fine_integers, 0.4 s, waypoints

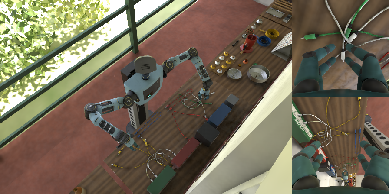R 298 -409 1137, 4 26 -96, -98 18 1, 88, tips 19 -52 131, 19 52 131, -19 52 131, -19 -52 131. L 378 441 847, 3 -4 -100, -87 -50 0, 22, tips 19 19 131, 19 -19 131, -19 -19 131, -19 19 131. Base. Camera 776 -667 2594, -40 35 -85, 72 69 -5
29757,-40919,113682,-18790,22465,2601,8839,1876,-5245,13125,1857,5215,13106,-1857,5204,13109,-1857,-5189,13139,37839,44098,84741,26974,-15619,741,2223,1891,1914,13120,1857,-1929,13095,-1857,-1888,13097,-1857,1889,13128,0,0,0

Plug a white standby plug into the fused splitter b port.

29789,-40924,113676,-18790,22466,2599,8841,1874,-5254,13124,1857,5250,13108,-1857,5277,13088,-1857,-5170,13141,36914,44897,84362,26769,-15341,1442,874,1891,1214,12920,1857,-929,12795,-1857,-888,12797,-1857,889,12828,11,-9,4
